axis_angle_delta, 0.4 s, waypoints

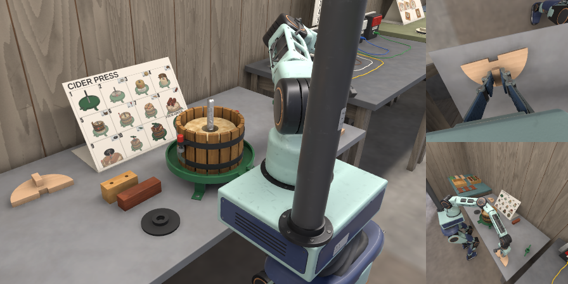R 278 -594 42, 0 0 -100, -8 100 0, 19. Base. Camera -304 575 671, 62 -61 -49, -70 -71 1

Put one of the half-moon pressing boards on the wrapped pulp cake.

position: 0.2 1.3 4.2; rotation: -0.02 0.04 1.00 5.2; gripper: 0.0
base: 0.0 0.0 0.0
